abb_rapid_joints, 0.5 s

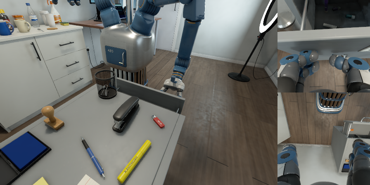R joints -19 17 4 105 -21 67 -58, 410 -91 568, 0 0 -100, 0 100 0, 115, tips 0 -72 116, 15 70 117, -15 70 117. L joints 49 59 -20 112 -55 -54 88, 344 468 159, 71 0 -71, 0 -100 0, 19, tips 0 22 108, 12 -20 108, -15 -20 110. Torso joints 120. Camera 879 565 569, -72 -38 -58, -48 88 3
T_ROB_R: MoveAbsJ [-19.0,16.9,3.6,105.3,-21.2,67.4,-57.5], vmax, fine, tool0;
T_ROB_R: g_MoveTo 114.6;
T_ROB_R: Set_thumb [0.0,-71.6,115.7];
T_ROB_R: Set_index [15.3,70.5,117.4];
T_ROB_R: Set_middle [-15.3,70.5,117.4];
T_ROB_L: MoveAbsJ [49.2,59.1,-20.2,111.5,-55.1,-54.1,87.8], vmax, fine, tool0;
T_ROB_L: g_MoveTo 19.4;
T_ROB_L: Set_thumb [0.0,22.1,107.7];
T_ROB_L: Set_index [12.5,-19.7,108.3];
T_ROB_L: Set_middle [-15.2,-20.2,109.6];
Set_torso [120.5];

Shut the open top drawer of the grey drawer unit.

T_ROB_R: MoveAbsJ [-19.0,16.9,3.6,105.2,-21.2,67.5,-57.6], vmax, fine, tool0;
T_ROB_L: MoveAbsJ [43.2,60.6,-16.0,101.9,-52.1,-44.0,93.9], vmax, fine, tool0;
T_ROB_L: g_MoveTo 20.2;
T_ROB_L: Set_thumb [0.0,22.2,108.4];
T_ROB_L: Set_index [17.9,-21.7,110.4];
T_ROB_L: Set_middle [-15.2,-20.7,110.0];
